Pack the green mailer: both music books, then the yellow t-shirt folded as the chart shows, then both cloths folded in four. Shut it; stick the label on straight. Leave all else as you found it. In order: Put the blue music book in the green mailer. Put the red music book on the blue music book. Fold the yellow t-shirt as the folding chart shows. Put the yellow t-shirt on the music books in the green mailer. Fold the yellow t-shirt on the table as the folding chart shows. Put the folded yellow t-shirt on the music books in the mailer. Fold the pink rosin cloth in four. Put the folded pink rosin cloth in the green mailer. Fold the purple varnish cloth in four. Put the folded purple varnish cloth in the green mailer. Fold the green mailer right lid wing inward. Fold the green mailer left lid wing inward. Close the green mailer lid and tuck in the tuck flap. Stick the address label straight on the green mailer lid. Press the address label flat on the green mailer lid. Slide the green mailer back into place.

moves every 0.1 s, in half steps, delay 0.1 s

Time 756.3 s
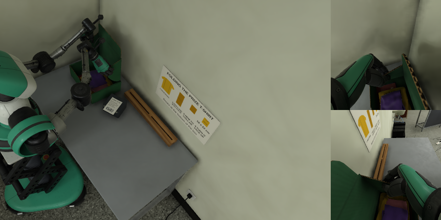C556 R475823523543576548554521419000t516543622i520555625m505558625r487562622l472555609e450783438 L440820575535593508573478436000t515462624i517450624m504448624r488448620l473450609e384813508

R475518489509500489500e508572488 L477508483510500485500
R478518486510502488500e502574486 L477508483510500485500
R478520486510502488500e497570485 L477510483510498485500i500512495m501507497r501503499
R479520487510500488500m500492497e495564485 L479510485510498485500
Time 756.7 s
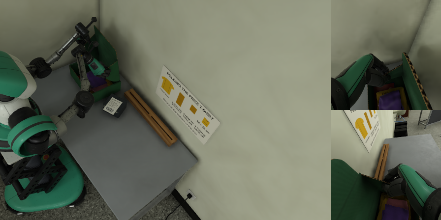C556 R471825521550569553555522420000t516543622i520555625m505558625r487562622l472555609e451797436 L436822571543589515571476434000t516461624i521449625m504448624r488448620l473450609e377824505

R479522487509500489500e493558484 L479512485510500485500i498513494
R479524490511498491500e487560484 L479512485510500485500
R473524495512496489500e458588485 L480514486510498485500
R479524487509500489500e430608480 L480514486510498485500i501510496r500502500
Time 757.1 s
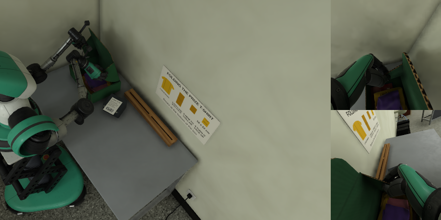C556 R467828519554560559559523422000t517543622i520556625m504558625r487561622l472555609e447810433 L432825568552583522569474432000t515461624i517449625m504448624r488448620l473450609e370833501

R487524481506504490500e444582479 L482514487510500488500
R491522482506504490500e479540482 L485512490509500489500
R492518491506502492500e502514486 L488508492506500490500
R492514494504500495500e508506491 L492504494504500493500
